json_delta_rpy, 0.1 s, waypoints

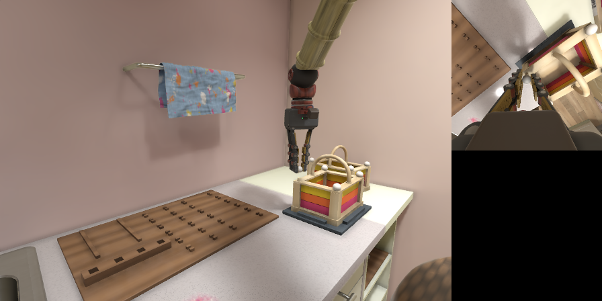R 558 -318 165, 0 1 -100, -50 -87 0, 20. Base. Camera 115 313 351, 78 -60 -18, -61 -79 -1

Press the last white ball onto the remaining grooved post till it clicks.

{"arm": {"position": {"x": 0.0, "y": -0.1, "z": -4.0}, "rotation": {"roll": 0.0, "pitch": 0.0, "yaw": 0.5}, "grip": 0.07}, "base": {"forward": -0.1, "left": -0.3, "turn_left": 0.0}}
